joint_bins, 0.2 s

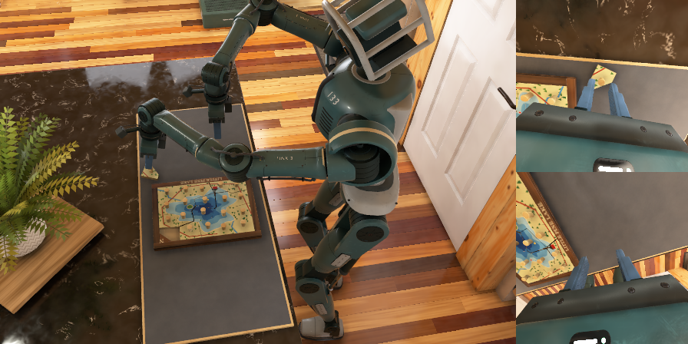R joints 106 16 -104 92 -75 80 64, 448 -20 139, 0 0 -100, 15 -99 0, 51. L joints 79 3 -71 40 -117 86 41, 650 78 71, 17 2 -99, 12 -99 0, 26. Torso joints 460. Base. Camera 248 1095 1236, 4 -65 -75, -100 -9 2

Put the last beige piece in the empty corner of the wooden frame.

128 128 128 128 128 128 128 117 128 128 128 127 128 128 128 60 128 128 128 128
